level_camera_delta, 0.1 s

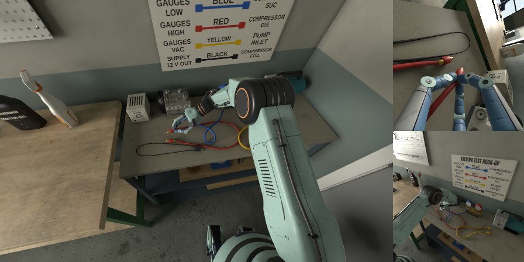R -105 613 450, -79 55 -25, -53 -42 74, 6, tips 0 -12 146, 6 3 143, -11 9 147. Base. Camera 667, 0 82 58, 100 0 0

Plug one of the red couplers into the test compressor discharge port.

R500500500500500500494t500505498i498499499m508493496 B500500500
